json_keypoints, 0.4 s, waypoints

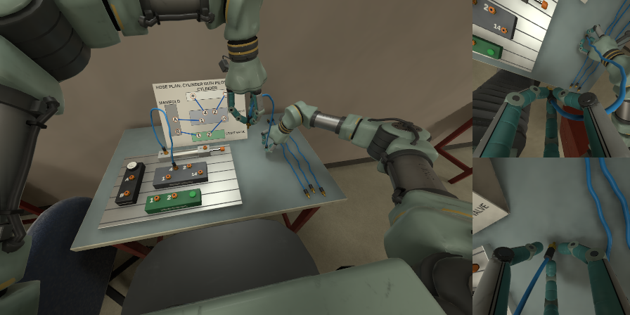R 629 -265 33, 31 23 -92, -73 -56 -39, 28, tips 0 -24 146, 18 11 145, -19 11 145. L 463 -116 323, -1 -14 -99, 82 -57 7, 8, tips 0 11 146, 11 -6 146, -11 -5 146. Base. Head -10 48. Camera 105 -16 575, 66 -11 -75, -17 -98 0
{"right": {"points": [591.6, -293.1, 143.8, 646.3, -251.9, 42.4, 611.0, -279.0, 23.8], "thumb": [0.0, -23.5, 145.5], "index": [18.1, 10.6, 144.9], "middle": [-19.0, 10.8, 145.0]}, "left": {"points": [464.1, -99.0, 442.2, 474.3, -123.7, 324.3, 451.2, -107.6, 322.4], "thumb": [0.0, 11.4, 146.2], "index": [11.0, -6.2, 145.8], "middle": [-11.1, -5.4, 146.1]}, "base": [0.0, 0.0, 0.000], "head": [-0.175, 0.838]}

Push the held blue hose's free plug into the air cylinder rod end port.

{"right": {"points": [591.4, -293.2, 143.6, 644.6, -252.8, 41.5, 612.0, -277.9, 24.3], "thumb": [0.0, -19.7, 146.5], "index": [17.2, 10.4, 146.4], "middle": [-18.0, 10.8, 147.0]}, "left": {"points": [464.0, -99.0, 442.3, 470.9, -121.4, 324.2, 454.5, -110.0, 322.8], "thumb": [0.0, 0.5, 140.6], "index": [-1.1, 1.7, 138.8], "middle": [2.0, 1.9, 138.8]}, "base": [0.1, 0.0, 0.000]}
